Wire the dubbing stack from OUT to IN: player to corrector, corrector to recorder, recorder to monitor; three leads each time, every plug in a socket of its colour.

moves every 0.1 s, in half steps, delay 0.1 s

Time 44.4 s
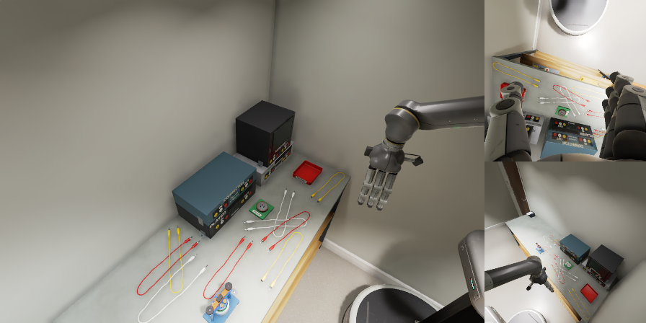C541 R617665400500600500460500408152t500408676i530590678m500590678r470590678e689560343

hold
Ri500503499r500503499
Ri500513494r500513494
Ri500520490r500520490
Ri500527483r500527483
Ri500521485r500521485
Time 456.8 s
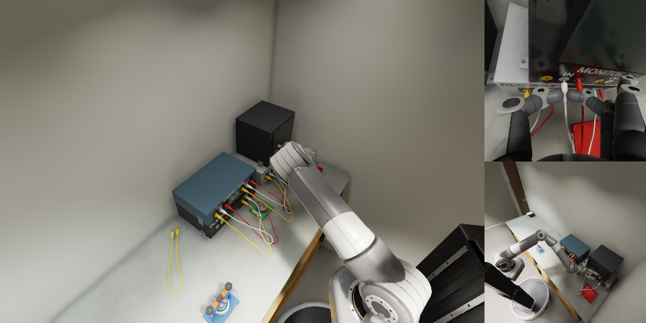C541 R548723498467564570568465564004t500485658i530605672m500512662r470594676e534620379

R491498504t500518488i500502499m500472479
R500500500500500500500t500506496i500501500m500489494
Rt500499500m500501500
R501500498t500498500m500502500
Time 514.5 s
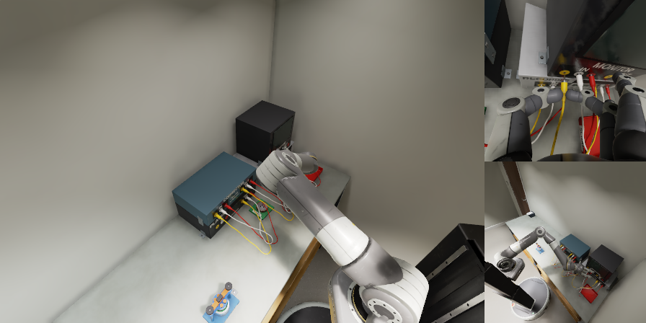C541 R546723489467565568567466565003t500484660i530594677m500511662r470594677e524623372

R493500505
hold
R497500501
hold
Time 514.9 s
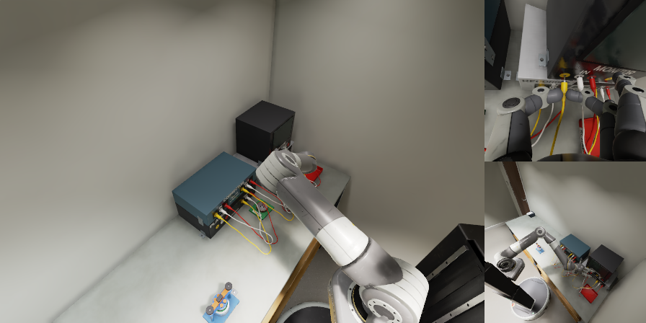C541 R545723490467565568567466565003t500484660i530594677m500511662r470594677e524623372

Rt500514491i500500499m500478485r500500499
Rt500516489m500475482
R499500502502500501500t500520487m500470478
R501498503503500504500t500522485m500468474
R503498504504500505500t500523483m500465471
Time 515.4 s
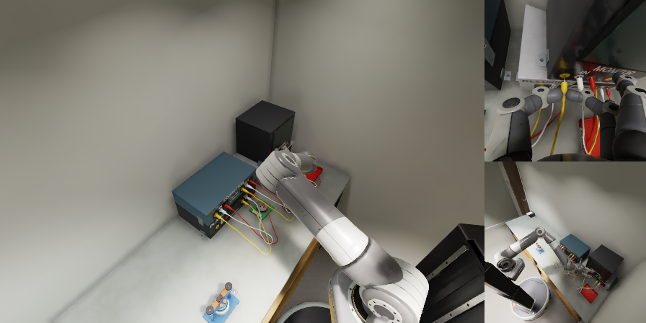C541 R544723490467565569567465565003t500484660i530594676m500511662r470594676e524623372

R503496506505500503500t500524482m500464469
R502496508505500503500
R498496508
R493496508
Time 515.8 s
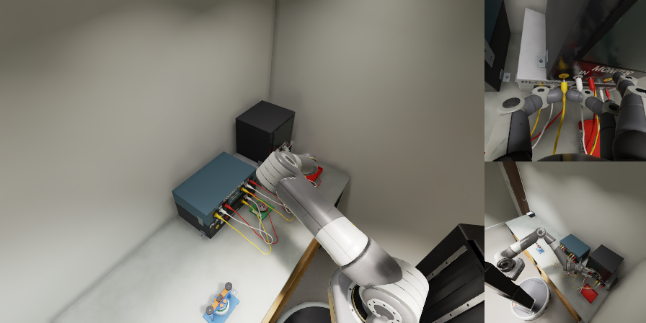C541 R545723490465562570568465565003t500484659i530594676m500511662r470594676e525624373

R491496509
R487496511
R485496510
R486496508
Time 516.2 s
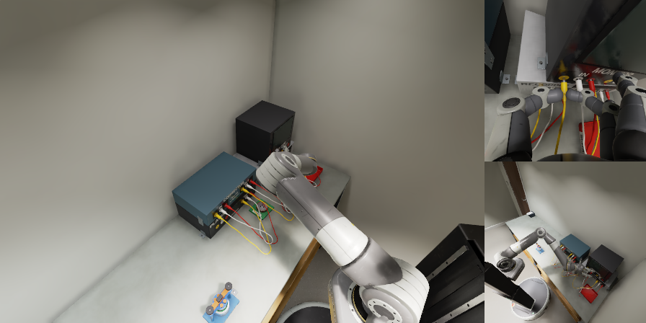C541 R544723491465562570568465564003t500484659i530594676m500511662r470594676e524625373

R484496509
R484496509
hold
R484496509
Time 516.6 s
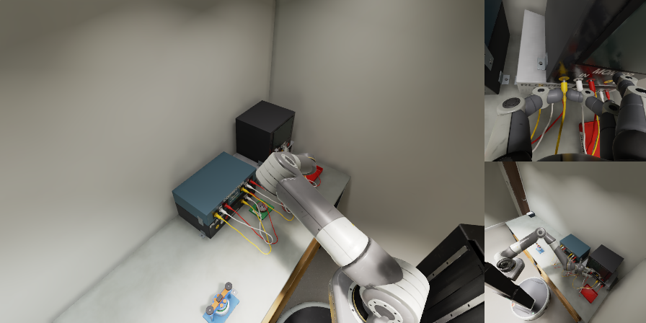C541 R544723491466562571568465564004t500484659i530594676m500511662r470594676e524625372

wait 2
R493498505t500513493m500478486
R501500498500500500500t500499500m500499500
R501500498t500498500m500501500
R501500498502498501500t500497500m500503500
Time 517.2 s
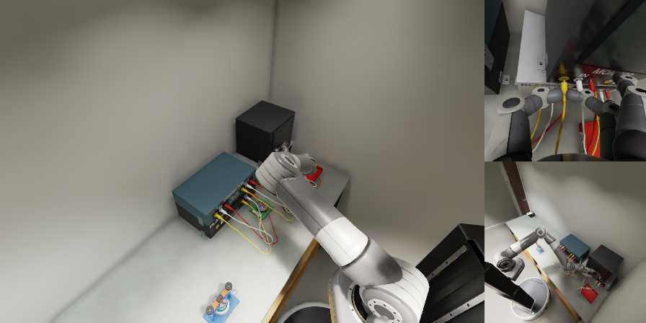C541 R544723491465562571568465564004t500484659i530594676m500511662r470594676e524624372

R505502496506494506500t500495500m500504500
R510504494510490510500t500493500i500509496m500509499r500509496
R512506495513488514500t500496499i500516491m500508498r500516491
R511506497515486515500t500499499i500517491m500504498r500517491
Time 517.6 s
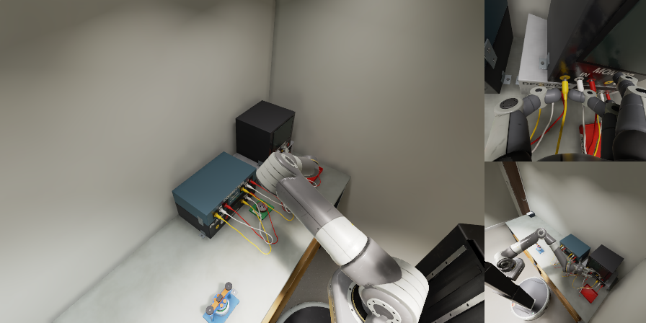C541 R544723490460558571567465566013t500480659i530596675m500516662r470596675e525626374

R507504499515488515500i500516490m500500499r500516490
R504504500511490513500i500512491r500512491
R503500499507492508500i500511491r500511491
hold
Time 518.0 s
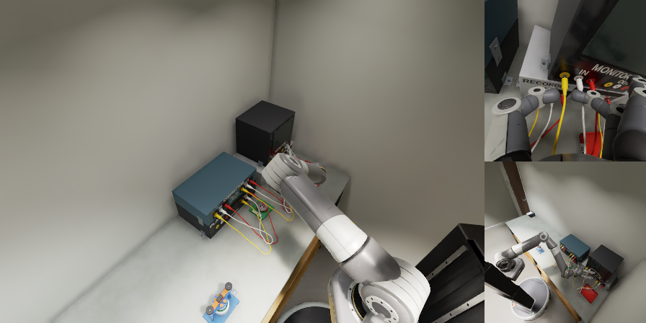C541 R546724490448545573564465568018t500478658i530618662m500520660r470618662e531632380

hold
Ri500502498r500502498
hold
hold
R499498497t500505500i500501500m500494500r500501500
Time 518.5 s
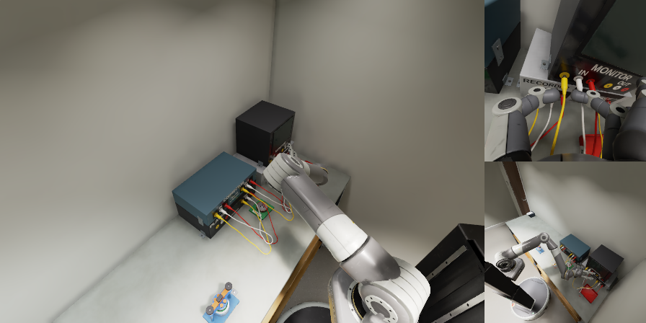C541 R546724490447544572564465568018t500478658i530624657m500519660r470624657e531633381

R497496496
Rt500505500m500494500
Rt500504500m500494500
Rt500503500m500494500
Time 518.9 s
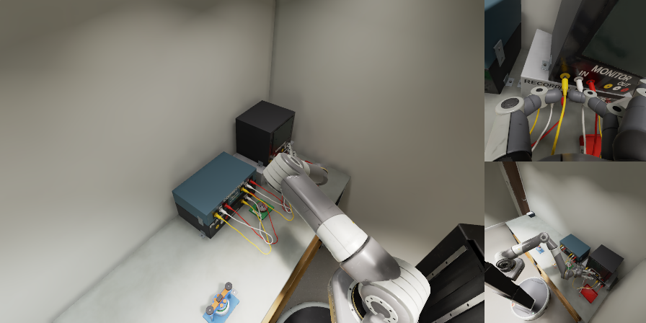C541 R546723489447544572564465568007t500483658i530625657m500513661r470625657e531632380

Rt500504500m500494500
Rt500504499m500496499
R500500500t500505499m500500499
Rt500504497i500499501m500492495r500499501
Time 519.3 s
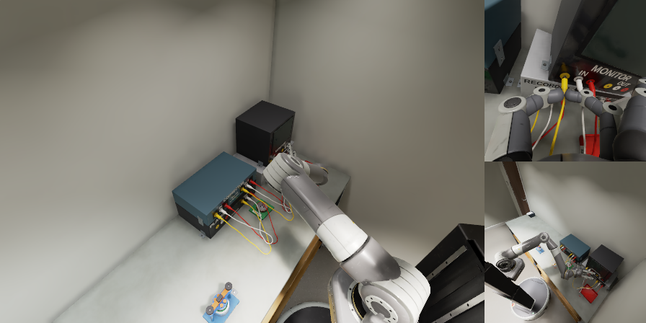C541 R546723489447544572564465568000t500486659i530625657m500509661r470625657e531632380

Rt500512492i500496503m500478486r500496503
Rt500519486i500493506m500467475r500493506
R502498501t500521484i500493506m500465471r500493506
R499498502t500520486i500492506m500468475r500492506
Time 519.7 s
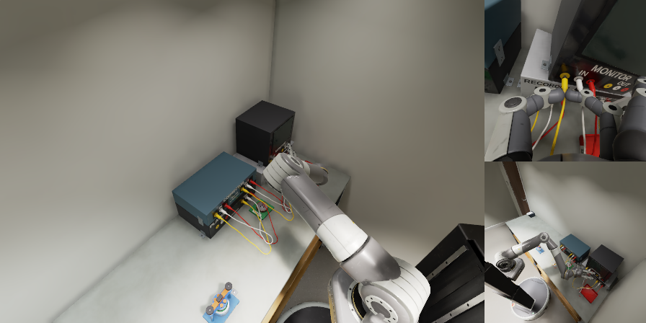C541 R546723489447544572564465568000t500487659i530621660m500509661r470621660e531632380

R494498503t500517488i500492506m500472479r500492506
R489498503t500514491i500492506m500476484r500492506
R485498506t500515490i500492505m500475483r500492505
R480500507t500517488i500492505m500472479r500492505
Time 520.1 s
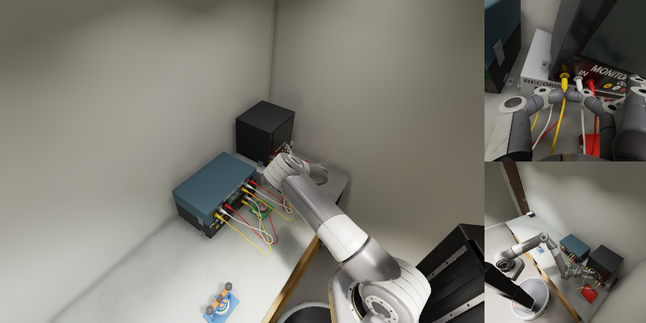C541 R546723489447544572564465568000t500487659i530612667m500509662r470612667e531632380

R476500510t500519486i500496503m500469476r500496503
R474498511t500521485i500495503m500466473r500495503
R468498512t500523483i500497501m500464470r500497501
R466498516501498503500i500500499r500500499
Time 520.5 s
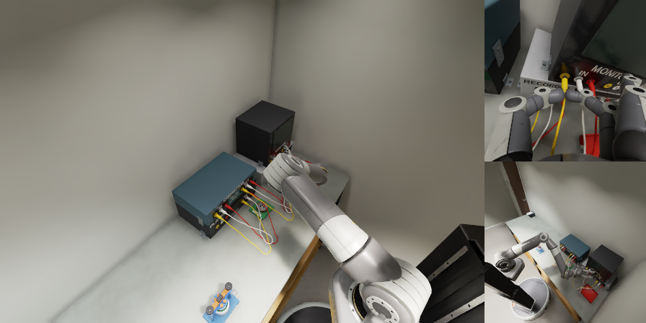C541 R546723489448545573564465568000t500487659i530605672m500509661r470605672e530632380

R463500518i500499500r500499500
R463502518i500495502r500495502
R466504511
Rt500522484i500494503r500494503
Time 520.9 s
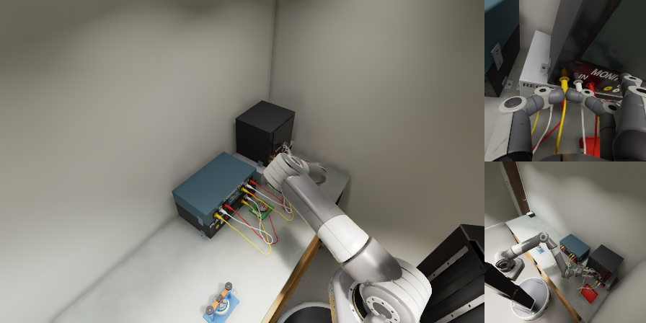C541 R544722490448544573565465568000t500487658i530601673m500510661r470601673e530632380

hold
hold
R483504506t500512493m500478487
R496504503t500500501i500502499m500499500r500502499
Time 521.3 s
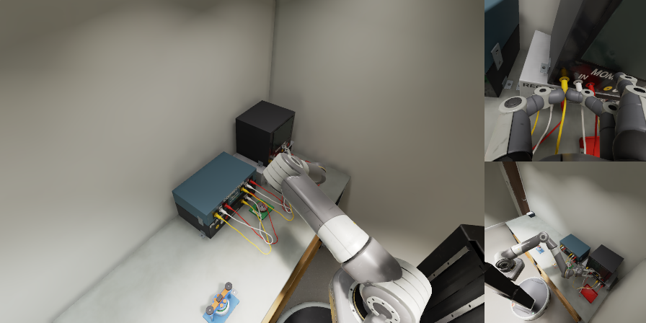C541 R544722490447544573565465568000t500487658i530595676m500510662r470595676e530631380

R499504502t500498500i500502499m500501500r500502499
R500500500t500497500m500503500
R505482487498500499500t500495499m500504500
R519460474497502498500t500492500i500508496m500509500r500508496
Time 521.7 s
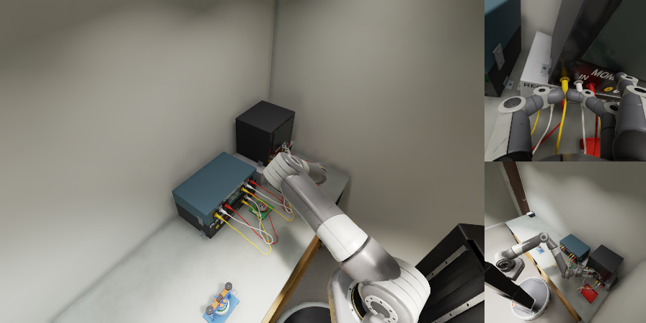C541 R544722490446544572564466569003t500485658i530597676m500512662r470597676e531632380

R539434462493504496500t500492500i500517490m500509499r500517490
R557422459487504495500t500495500i500518489r500518489
R577426465482504495500i500516489m500503499r500516489e524426481
R592436474478504495500i500512491r500512491e537442495
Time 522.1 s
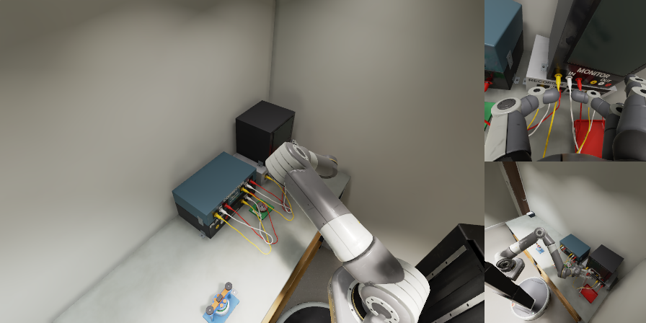C541 R557706481451552570566469569019t500478658i530616664m500521661r470616664e533615375

R600448480475504495500i500508493r500508493
R602456485476504494500i500505496r500505496
R593464490481504494500
R577472492484502496500
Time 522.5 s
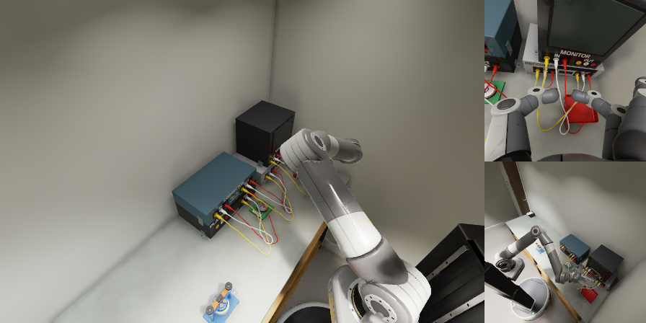C541 R578696477456565562567478571020t500477658i530624657m500521660r470624657e543606376

R556480494488502498500
R539486496490502497500
R517492498
hold
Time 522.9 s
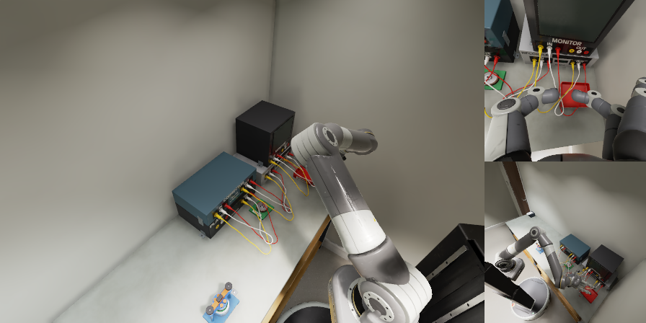C541 R587693476457570558567482572020t500477658i530624657m500521660r470624657e548604378

hold
Ri500500499r500500499
hold
Ri500501499r500501499
hold
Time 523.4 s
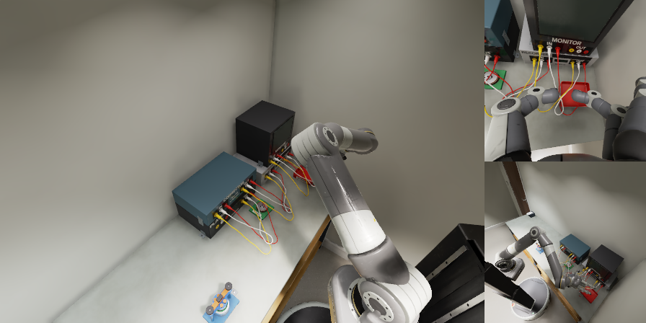C541 R587693476457570558567482572020t500477658i530623658m500521660r470623658e548604378

hold
hold
hold
hold
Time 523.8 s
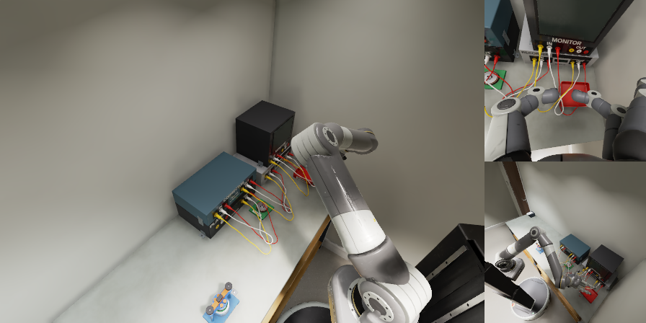C541 R587693476457570558567482572020t500477658i530625657m500521660r470625657e548604378

hold
hold
hold
hold
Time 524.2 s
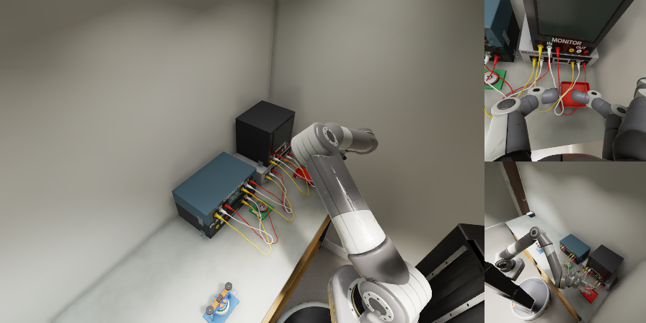C541 R587693476457570558567482572020t500477658i530625657m500521660r470625657e548604378

done
